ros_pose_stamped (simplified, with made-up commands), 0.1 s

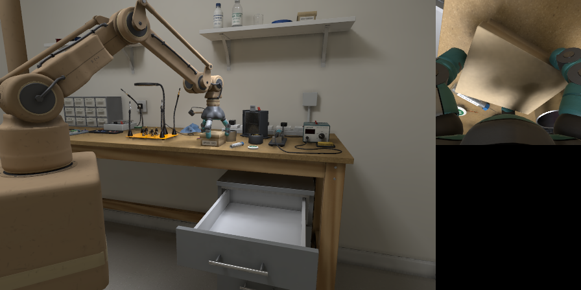R 660 259 875, 0 -1 -100, 71 70 -1, 104, tips 0 -62 120, 54 31 120, -54 31 120. Camera 152 -798 1039, 44 88 -19, 89 -45 0
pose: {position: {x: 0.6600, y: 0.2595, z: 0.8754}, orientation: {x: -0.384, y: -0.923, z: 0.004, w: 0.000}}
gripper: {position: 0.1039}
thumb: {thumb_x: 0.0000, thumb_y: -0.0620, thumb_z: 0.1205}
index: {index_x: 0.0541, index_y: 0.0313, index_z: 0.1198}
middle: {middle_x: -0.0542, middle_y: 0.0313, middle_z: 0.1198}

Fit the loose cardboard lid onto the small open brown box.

pose: {position: {x: 0.6590, y: 0.2592, z: 0.8709}, orientation: {x: -0.385, y: -0.923, z: 0.004, w: 0.000}}
gripper: {position: 0.0892}
thumb: {thumb_x: 0.0000, thumb_y: -0.0579, thumb_z: 0.1207}
index: {index_x: 0.0441, index_y: 0.0273, index_z: 0.1200}
middle: {middle_x: -0.0441, middle_y: 0.0273, middle_z: 0.1209}
